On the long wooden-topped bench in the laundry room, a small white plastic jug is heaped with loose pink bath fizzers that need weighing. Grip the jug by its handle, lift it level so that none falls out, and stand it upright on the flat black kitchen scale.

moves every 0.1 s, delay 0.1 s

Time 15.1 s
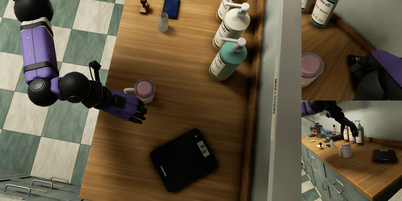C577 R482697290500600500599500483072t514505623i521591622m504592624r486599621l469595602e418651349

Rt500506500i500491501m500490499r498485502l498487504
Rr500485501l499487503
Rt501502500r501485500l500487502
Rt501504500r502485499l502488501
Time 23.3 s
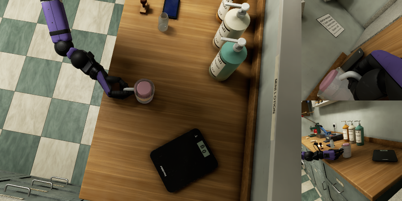C577 R480726316600505499499500400000t519560611i522570624m504564625r491526579l480541600e402690409

R500499500t507520481i499490499
Rr500500499
Rt507518482m500496499
R500499500
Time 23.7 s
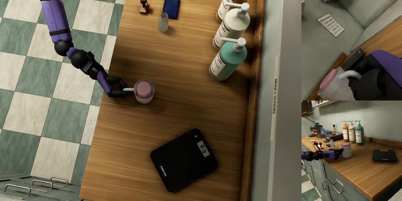C577 R480726316600506499499500400000t520562610i522571624m504557624r491526578l480541600e402690409

R500495500500500499500
R500490499
R501485496500501498500t506518482m500498499r500500501
R502481491500503497500m500498498r500501502
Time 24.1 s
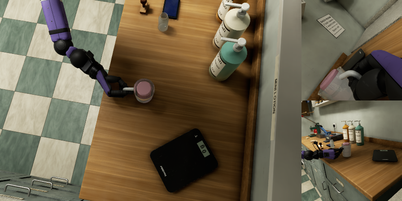C577 R480723315600505499498500400000t520562610i522571624m504556624r491526577l480540599e402690410

R504480485499505497500m500497498r500501504l499502500
R505483481499506498500m500497497
R506486480500506499500r500502504
R505488482500505499500l500501501
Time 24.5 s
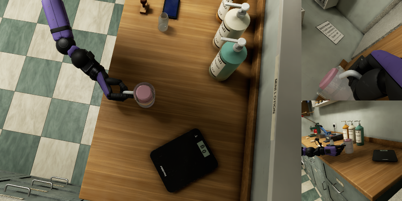C577 R482716309600503492492500400000t520562610i522572624m504555622r492526579l479542599e402690410

R503493490m500497500r500502502l501499501
Rm501496501r500501501l501499500
R500500500m501494500r500501500
Rm501495500r500500499
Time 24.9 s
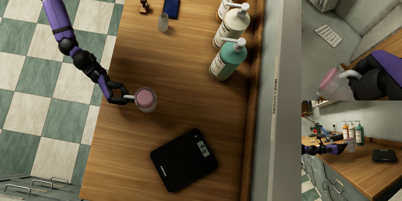C577 R483714305599502488488500401000t520562610i522572624m504555623r492526579l480541599e402690408

Rm500495498
Rm500495497r499499500
R500499500m499498498r499499502l500501501
Rm499500498r499499503l499502502 B501500500
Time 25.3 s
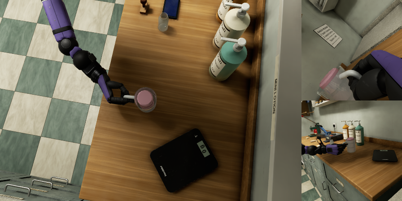C577 R483714305599502488488500401000t520562610i522572624m504554623r491526577l480540599e402690408

Rm499502499r500500503l499503502 B502500500
Rm499501499l498503502 B503500500
Rm500500499r501502501l499503501 B505500500
Rm501499500r502502499 B506500500
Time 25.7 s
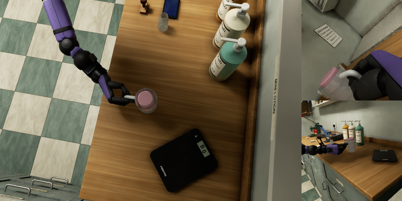C577 R484714305599502488488500401000t520562610i522572624m503556622r491525580l479542600e403690408

Rm502497501r502502498l501501499 B507500500
Rm502494500r501501497l502499498 B508500500
Rm502493499r499500498l502497498 B509500500
Rr498498500l502497499 B509500500
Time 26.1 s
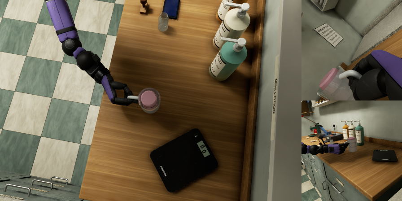C577 R487714304599502488488500401000t520562610i522572624m505555624r493527576l479541598e405690407

Rm499494497r497498503l502496499 B510500500
Rm498495497r497498504l502497499 B511500500
Rm498499498r498500505l500501501 B511500499
Rm498502499r500502507l499504503 B511500499
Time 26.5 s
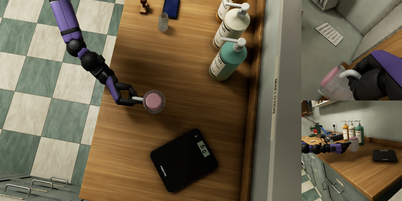C577 R491714304599502488488500401000t521562610i522572624m504553622r490524577l481536597e409690407

Rm498504499r502504507 B511500500
Rm499504500r503505505l499504502 B511500500
Rm501503501r502505501l500502500 B510500500
Rm502500502r502503499l500500499 B509500500
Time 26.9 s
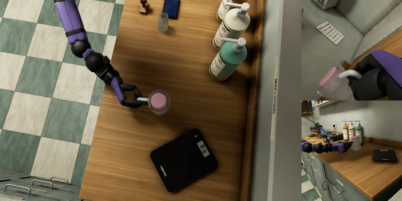C577 R495714303599502488488500401000t520562610i522572624m502557622r492527582l479541600e414690406

Rm501498501r501500495 B509500500
Rr500497494 B508500500
Rm500498499r497495494 B507500500
Rr497494498l500501501 B506500500
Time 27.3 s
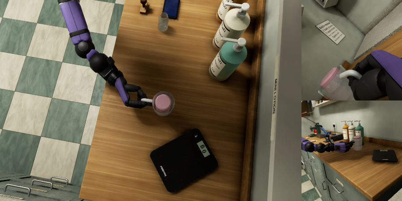C577 R499714302599502488488500401000t520562610i522572624m504556623r493527576l480540599e418690405

Rr497495499l500502502 B506500500
Rr498497502l500503502 B504500500
Rm500499500r500501506l500504503 B503500500
Rr502505508l500505502
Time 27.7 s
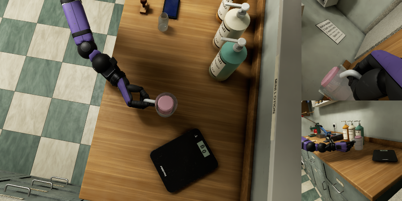C577 R501714302599502488488500401000t520562610i522572624m504556623r489522576l479540600e420690405

Rm501498500r503506504l500504501
Rm501496500r502506502l500501500 B501500500
Rm501495499r502506502l501498498 B503500500
Rm500493498r501504500l502495496 B505500500
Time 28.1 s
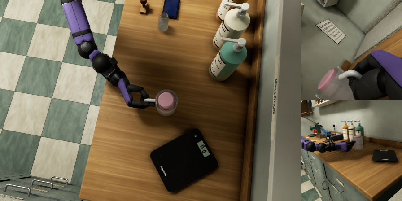C577 R501714302599502488488500401000t520562610i522572624m505557624r493527579l478544601e420690405

Rm500492496r499501499l503494495 B506500500
Rm499493496r497497499l501498499 B507500500
Rm499496497r497494498l500501502 B508500500
Rm499498498r497494498 B509500500
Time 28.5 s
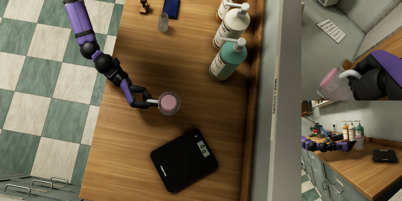C577 R504714301599502488488500401000t521562610i522572624m504553622r492527577l481538597e423690404

Rm500501499r497495498l499505504 B510500500
Rm501503500r499497501l500508504 B510500499
Rm502504501r502501504l499509504 B511500499
Rm502503502r503505506l499508503 B511500500
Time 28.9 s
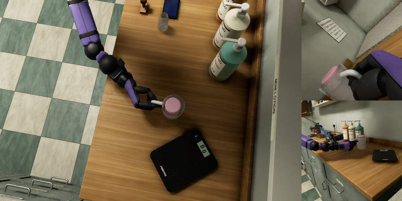C577 R508714300599502488488500401000t521563610i522572624m504556622r489522576l478542600e427690404

Rm502499502r503506503l499504501 B511500500
Rm501495500r502506502l501498499 B510500500
Rm499493499r501505501l503492496 B510500500
Rm498491497r500503500l504492496 B509500500
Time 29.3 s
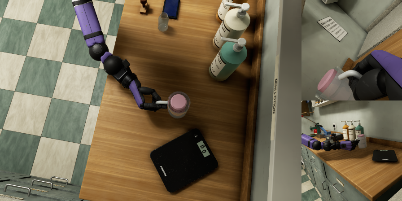C577 R512714300599502488488500401000t520563610i522572624m506557624r493528579l477544601e431690403

Rm499490496r498500500 B508500500
Rm499492496r497497500l501500500 B507500500
Rm500497497r497494498l499503502 B506500500
Rm500501499r497494498l498507503 B505500500
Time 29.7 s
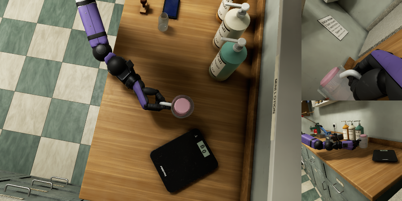C577 R516714299599502488488500401000t521563610i522572624m503552623r491527577l480537597e435690402

Rm501503499r498495498l498507504
Rm502504500r501498501l497507504 B501500500
Rr504502504l496506504
Rm502501501r503505505l498504502
